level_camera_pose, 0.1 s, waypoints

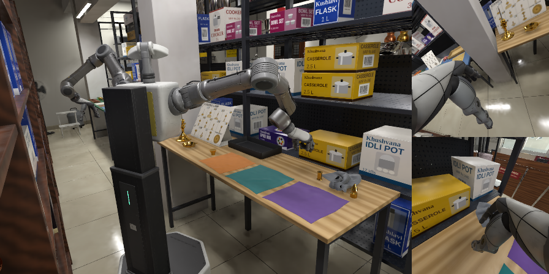R 483 469 1284, 21 91 37, 86 1 -51, 31, tips 13 18 134, 16 83 136, 7 47 81, -11 43 71. L -811 326 1746, 0 100 0, -55 0 -84, 104, tips 9 10 133, 25 -112 135, 7 -113 135, -11 -113 131. Base. Camera 597, -2 28 96, 100 6 0
R621617571521591537586501449031t500500500i500500500m500500500r500500500 L297582686500600500445500416104t500500500i500500500m500500500r500500500 B500500500

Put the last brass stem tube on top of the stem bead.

R627621557524591535583500444031m500501499 L297582687
